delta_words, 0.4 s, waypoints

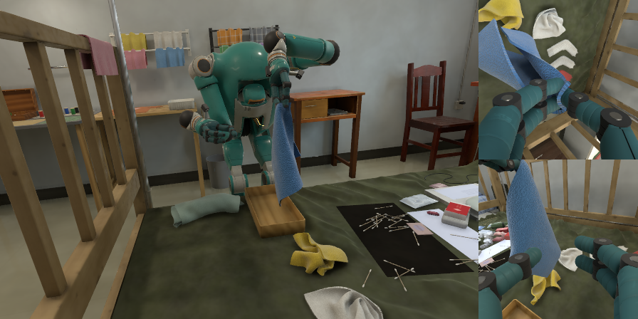R -52 209 868, 67 14 -73, -73 1 -68, 35, tips 0 -27 145, 12 25 147, -12 26 146. L 125 109 798, 3 76 -64, 21 -63 -74, 0, tips 0 8 146, 12 -2 146, -12 -2 147. Base. Camera 597, -2 32 95, 100 6 0

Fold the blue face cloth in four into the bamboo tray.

R right 22 down 55 away 19 tipnear 5 ccw 9 tipright 4 close 1t500500500i500500500m500500500 L right 3 down 11 tipaway 1 tipright 1t500470480i500521487m500526485
